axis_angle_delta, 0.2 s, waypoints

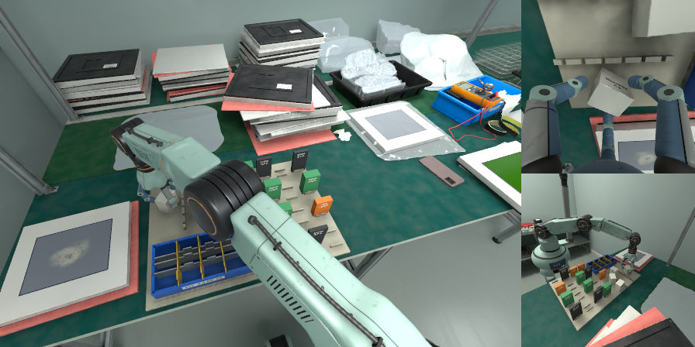R 562 369 811, 0 -2 -100, -85 52 -1, 66, tips 0 -41 147, 36 21 147, -36 21 147. Base. Camera 52 190 1437, 63 -17 -75, -26 -96 0

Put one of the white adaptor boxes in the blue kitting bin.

position: 0.0 0.0 0.0; gripper: 6.0; thumb: 0.0 0.5 0.0; index: -0.5 -0.3 0.0; middle: 0.4 -0.2 0.0
base: 0.0 0.0 0.0
